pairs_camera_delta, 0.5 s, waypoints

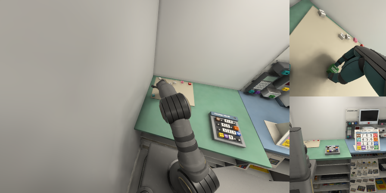R 170 -19 816, 0 64 77, 65 -58 49, 10, tips 13 23 105, 13 55 106, 6 37 62. Base. Camera 638, 0 -64 -77

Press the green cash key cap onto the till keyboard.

position x=+0 y=-10 z=-12 grip=-10 thumb thumb_x=+4 thumb_y=+32 thumb_z=-15 index index_x=+6 index_y=-30 index_z=-16 middle middle_x=+0 middle_y=+0 middle_z=-4 | base forward=+0 left=+0 turn_left=+0.0
